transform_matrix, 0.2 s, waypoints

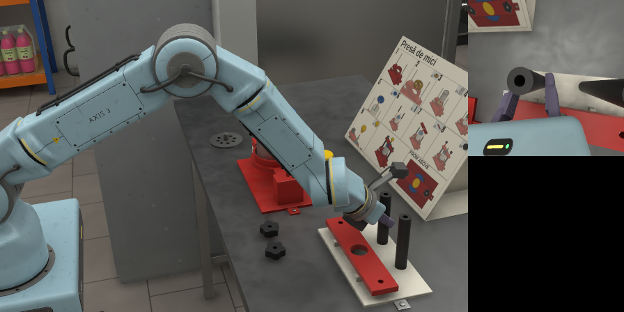R 772 -63 59, 70 20 -69, 27 -96 -1, 40. Base. Camera 309 -951 736, 17 87 -47, 97 -22 -5
matrix: 0.662 0.269 0.699 0.772 0.179 -0.963 0.201 -0.063 0.727 -0.008 -0.686 0.059; gripper: 0.040
base: 0.000 0.000 0.000

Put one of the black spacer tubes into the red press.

matrix: 0.663 0.269 0.699 0.771 0.178 -0.963 0.202 -0.063 0.728 -0.009 -0.686 0.060; gripper: 0.001
